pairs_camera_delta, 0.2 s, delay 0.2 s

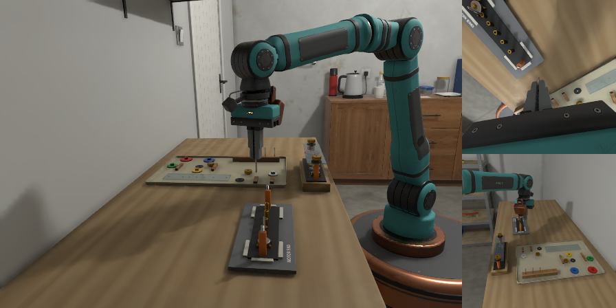R 62 -1 795, 4 96 28, -85 -11 51, 3. Camera 1160, -5 -96 -27

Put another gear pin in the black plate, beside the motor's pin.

position x=+3 y=+35 z=-115 rotation rx=-0.5 ry=+0.2 rz=-0.1 grip=-3
